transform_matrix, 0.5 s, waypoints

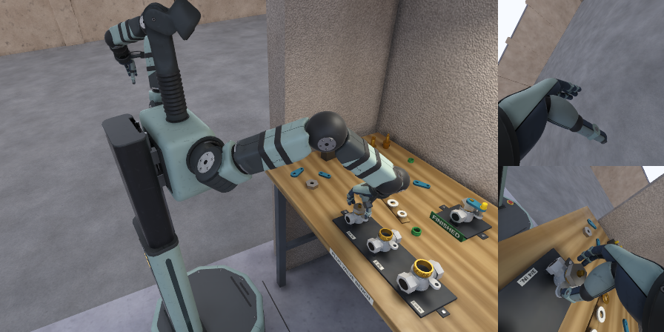R 465 -368 76, 1 -1 -100, 11 99 0, 58, tips 12 4 104, 20 75 105, 5 74 105, -8 34 55. L 75 629 320, 0 3 -100, -31 -95 -2, 81, tips 13 10 103, 18 -89 104, 3 -89 105, -11 -90 102. Base. Camera -192 -861 810, 39 71 -58, 85 -52 -7
right matrix: -0.994 0.113 0.007 0.465 0.113 0.994 -0.006 -0.368 -0.008 -0.005 -1.000 0.076; gripper: 0.058; thumb: 0.012 0.004 0.104; index: 0.020 0.075 0.105; middle: 0.005 0.074 0.105; ring: -0.008 0.034 0.055
left matrix: 0.950 -0.311 0.001 0.075 -0.311 -0.950 0.026 0.629 -0.007 -0.025 -1.000 0.320; gripper: 0.081; thumb: 0.013 0.010 0.103; index: 0.018 -0.089 0.104; middle: 0.003 -0.089 0.105; ring: -0.011 -0.090 0.102
base: 0.000 0.000 0.000

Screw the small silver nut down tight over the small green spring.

right matrix: -0.527 -0.850 0.002 0.465 -0.850 0.527 -0.004 -0.368 0.002 -0.004 -1.000 0.078; thumb: 0.013 0.004 0.104
left matrix: 0.950 -0.311 0.001 0.075 -0.311 -0.950 0.026 0.630 -0.007 -0.025 -1.000 0.319
